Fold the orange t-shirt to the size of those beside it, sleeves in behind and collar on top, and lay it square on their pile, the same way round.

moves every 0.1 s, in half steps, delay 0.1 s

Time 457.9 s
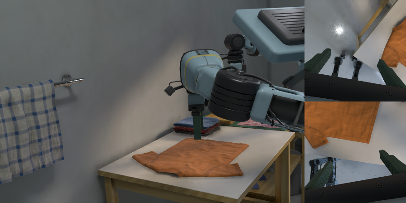C511 R585570618500600500520500598110e661526623 L529579510500600500520500598110e539538434

hold
B500499498
B502495494
B504489489
B505484484
B506479478
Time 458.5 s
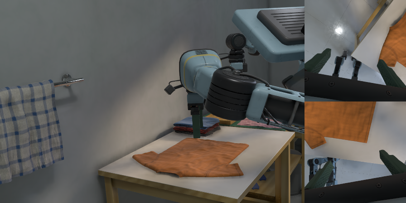C511 R588569624500600500523500597110e665526627 L529579518500600500523500597110e537538442

B508474473
B509471469
B510468466
B510465464
B511463462
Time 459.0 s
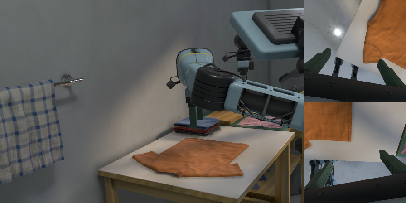C511 R604570647500600500534500594110e680526641 L533579549500600500534500594110e532538472

B511462460
B511463460
B511464462
B510465463
B509467465
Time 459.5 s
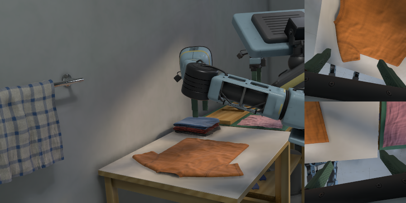C511 R625570671500600500547500589110e698526653 L542579582500600500546500589110e530538503

B509470468
B508473472
B507478477
B506483482
B504488487
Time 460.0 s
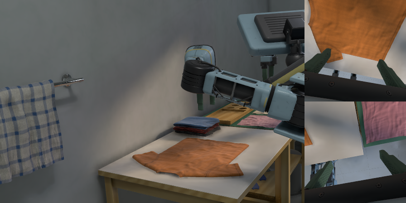C511 R645570688500600500556500583110e716526663 L552579609500600500555500583110e532537533

B502493492
hold
hold
hold
hold
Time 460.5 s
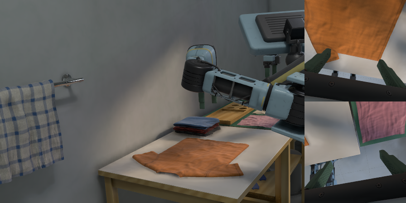C511 R648569690500600500557500582110e720526664 L554579613500600500557500582110e533537539

hold
hold
hold
L502504494500506500500
L503510488500512500495
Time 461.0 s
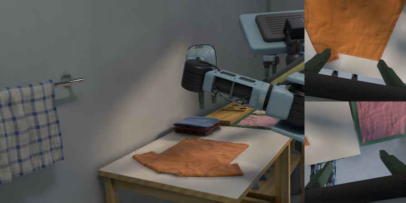C511 R648570690500600500557500582110e720526664 L554579613500600500558500581110e533538539

L504514483500514500500
L504514481500516500495
L505516479500518500500
L506516477500520500497
L506518477500522500500
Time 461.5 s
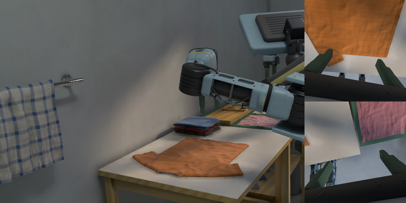C511 R648570690500600500557500582110e720526664 L555583608499600500569500572099e531540536

L506518477500522500496
L507520476498522499500
L506520473498524499496
L508522471500526500500
L506522470500526500495
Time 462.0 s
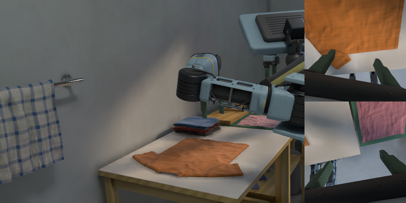C511 R648570690500600500557500582110e720526664 L557588601500600500583500556091e527544531

L506522470500526500500
L508522471500528500496e490508476
L509524470500528500500
L508526467498528499495
L508526467498528499500
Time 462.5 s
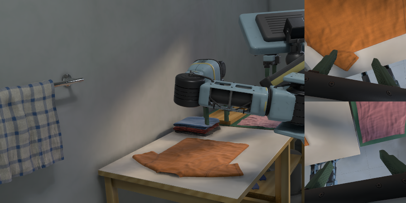C511 R648570690500600500557500582110e720525664 L559595592499600500595500530077e524548523

L507524468500530500495
L508524467501530498500
L508524467501530498495
L508526467500530500500
L510526468500530500496
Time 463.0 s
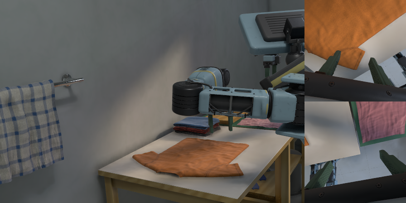C511 R648570690500600500557500582110e720525664 L561601584500600501600500505067e522552518

L510524468498530499500
L508524467498528499495
L505526467500528500500
L507526468500528500496e495510475
L509524470500528500500
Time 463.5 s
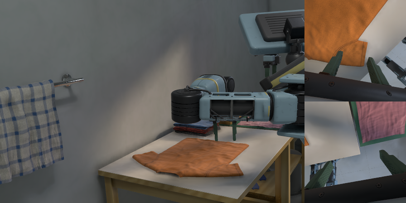C511 R648570690500600500557500582110e720525664 L563608576500600500598500478054e520557511

L509522470500528500496
L507522468500528500500
L506522470500528500496
L506522473500526500500
L508520474500524500496
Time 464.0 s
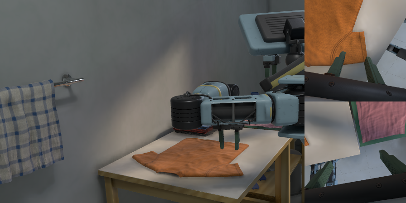C511 R648569690500600500557500582110e720526664 L565614568500600500589500453046e520560505

L506520473500522500500
L505518475500522500497
L506518477498522499500
L507516478500520500497
L505516479500518500500
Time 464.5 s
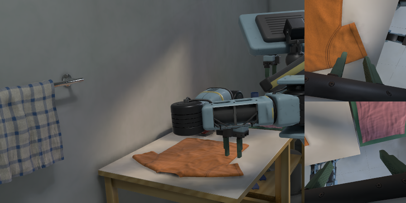C511 R648570690500600500557500582110e720526664 L567619561500600500577500436036e520564500

L505514479500518500500
L504514483500516500500
L505512486500512500500
L501506491500508500500
L501502496500504500497
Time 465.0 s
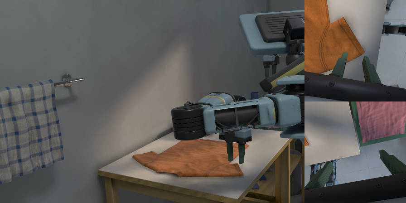C511 R648570690500600500557500582110e720526664 L568623557500600500567500426036e520566496

L500500500500500500497
Le501494503
hold
hold
hold
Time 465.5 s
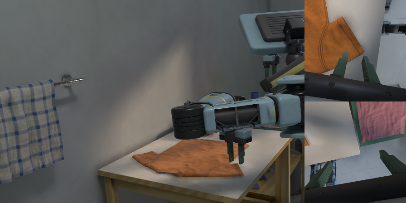C511 R648570690500600500557500582110e720526664 L568623556500600500567500425033e520566495

hold
R500504500499498502500
R502510501498496503500
R504518501496494502500
R504526501495490504500
R501534498493486507500
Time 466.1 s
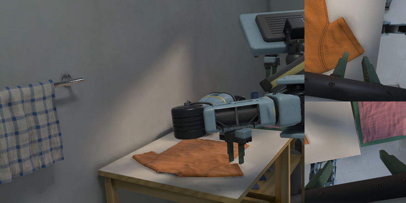C511 R649573690498600497553504585110e722530666 L568623556500600500567500425033e520566495

R499540497492482509500
R493548495489478509500
R485554490489474509500e505558518
R477558484489470512500e497568522
R468558476490464515500e491572523
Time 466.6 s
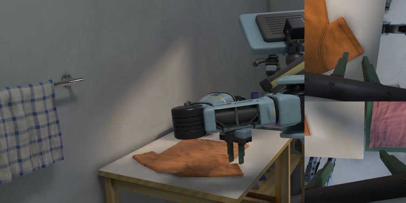C511 R646585688491599487535515592110e723541669 L568623556500600500567500425033e520566495

R457560468490458515500e478574529
R444558462493454514500e467572531
R435554453494450515500e456572533
R428548446496444517500e446566533
R422542437498440518500e432556531
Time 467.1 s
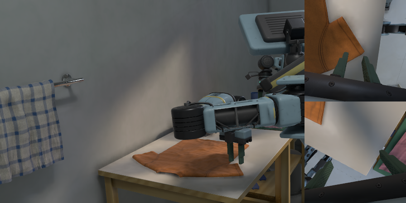C511 R632600678486596475492524597110e716561676 L568623556500600500567500425033e520566495

R418532432500438517500e421542531
R422528427504436515500e418532528
R426520425509434516500e413520525
R431514424510432514500e408508522
R437510425514434512500e408498517
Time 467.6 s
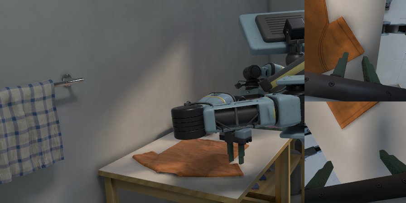C511 R610608657490595470430515570110e690572685 L568623556500600500567500425033e520566495

R445508428515436510500e407490512
R454506432516438509500e411480507
R463504441517442507500e418472502
R470502448518446505500e428468499
R476502457519450504500e433464495
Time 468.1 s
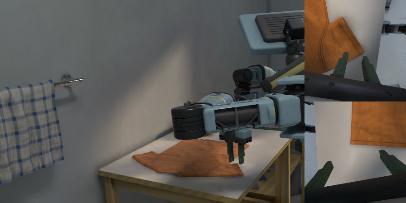C511 R598610640497598482403501522110e667566687 L568623556500600500567500425033e520566495

R483504464519456504500e442464492
R488504472516462501500e452464492
R490502479514468500500e460468492
R491502484513474499500e464478492
R495500489510480500500e476480493
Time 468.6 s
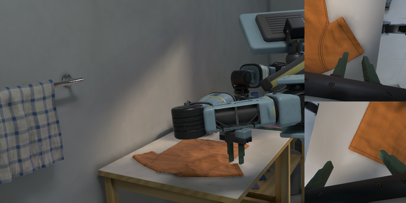C511 R595610633500600496400499490110e656559685 L568623556500600500567500425033e520566495

R497500493507488500500e485486494
hold
R501504498500498500500
hold
hold
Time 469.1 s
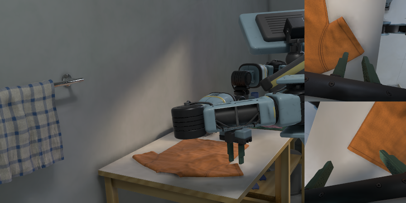C511 R594610632500600500402500482110e652556684 L568623556500600500567500425033e520566495

R500510500500500500493 L500504500
R500518500500500500482 L500508500
R499526502 L501512503
R499528502500500500487 L501512503
R501532503 L499514502
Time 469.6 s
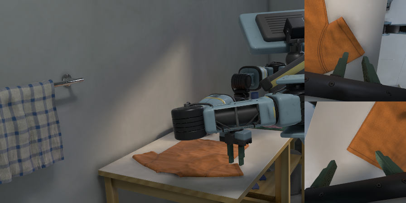C511 R594615632500600500402500482085e652558684 L568625557500600500567500425033e520566495

R499534502500500500487 L499514502
R499536502 L501516503
R499536502500502500487 L501516503
R499536502 L499516502
R499536502500500500490e498512499 L499516502
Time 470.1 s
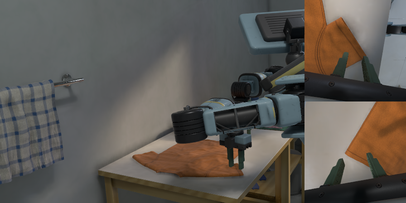C511 R594625632500600500402500483053e652564684 L568629557500600500567500425033e520570496

R499532502e497506501 L501514503
R499528502500500500492e498512499 L501514503
R499524502e498514499 L499510502
R499520502 L499508502
R501514498
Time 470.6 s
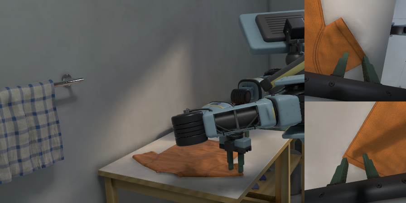C511 R594632633500600500402500482035e651566684 L567633558500600500567500425033e520571496

hold
R500500500
hold
L500502500
R500502500
R500504500 L500504500
R500506500 L500506500
